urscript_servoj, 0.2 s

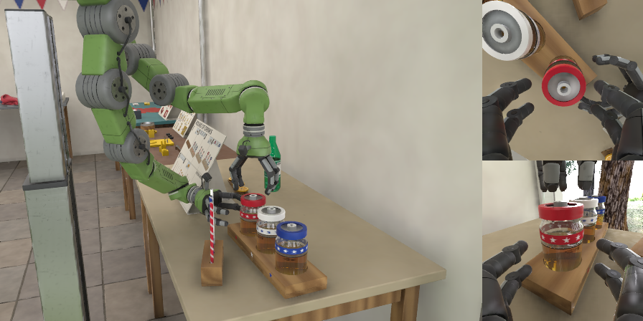R joints -46 -13 24 46 61 121 -7, 399 -219 76, 53 -84 -11, -85 -53 0, 88, tips 19 -52 146, 18 52 147, -18 52 147, -18 -52 147. L joints -53 54 -8 49 141 116 150, 437 -273 171, 0 0 -100, -72 69 0, 80, tips 18 48 147, 18 -48 147, -18 -48 146, -18 48 147. Torso joints 837. Base. Camera 34 -1336 543, 31 92 -25, 94 -33 -1
servoj([-0.8023, -0.2243, 0.4139, 0.8060, 1.0650, 2.1194, -0.1227]) # right
rq_move(78) # right
set_thumb([0.019, -0.052, 0.146]) # right
set_index([0.018, 0.052, 0.147]) # right
set_middle([-0.018, 0.052, 0.147]) # right
set_ring([-0.018, -0.052, 0.147]) # right
servoj([-0.9233, 0.9505, -0.1473, 0.8491, 2.4626, 2.0309, 2.6184]) # left
rq_move(93) # left
set_thumb([0.018, 0.048, 0.147]) # left
set_index([0.018, -0.048, 0.147]) # left
set_middle([-0.018, -0.048, 0.146]) # left
set_ring([-0.018, 0.048, 0.147]) # left
set_torso([0.837])
set_base([0.000, 0.000, 0.0000])

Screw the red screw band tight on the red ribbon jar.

servoj([-0.7829, -0.2256, 0.4099, 0.8090, 1.0683, 2.0947, -0.1096]) # right
rq_move(77) # right
servoj([-0.9244, 0.9475, -0.1504, 0.8464, 2.4692, 2.0186, 2.6259]) # left
set_index([0.018, -0.048, 0.146]) # left
set_ring([-0.018, 0.048, 0.146]) # left
set_base([0.000, 0.000, 0.0001])
